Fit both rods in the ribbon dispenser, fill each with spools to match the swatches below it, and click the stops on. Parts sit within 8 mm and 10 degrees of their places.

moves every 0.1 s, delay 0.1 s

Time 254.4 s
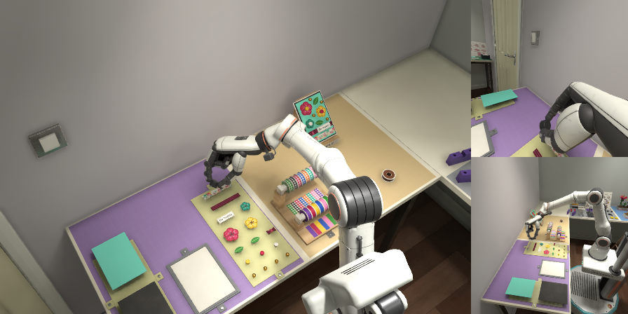C550 R485793478459584466414476544009t521544676i522586678m510564589r486560580l469559572e564709398

R555492516489504504500
R556491517489504504500
R555492517488505504500
R554493516488505504500
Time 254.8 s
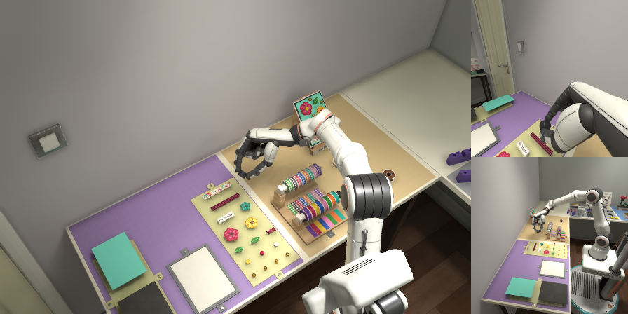C550 R508789484450575457419477554009t521544676i522586678m510564589r486560580l469559572e571711403

R554494516489505504500
R555495516490505504500
R555496515489505504500
R555497515489505504500
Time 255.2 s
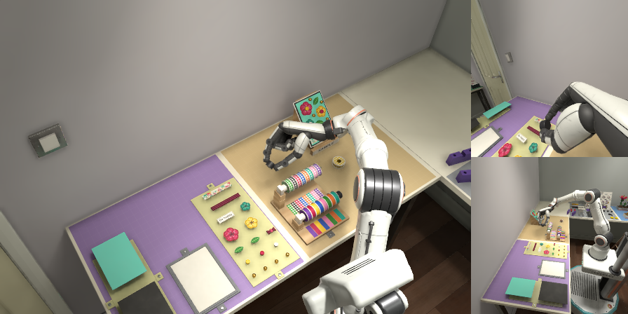C550 R530786491441564451426481565009t521544676i522586678m510564589r486560580l469559572e580715410

R555500516489505505500
R554503516489505505500
R554508515489505505500
R553512515490505505500t502513497r499501499
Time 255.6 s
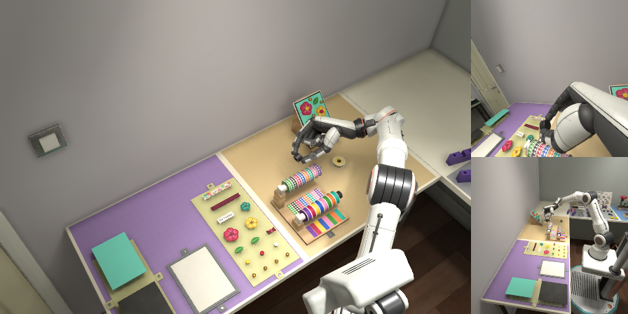C550 R553786498432551447433487573009t521544676i522586678m510564589r486560580l469559572e591723418

R549519514490505504500
R544526513489505504500
R532533509489505505500
R521536505490505505500
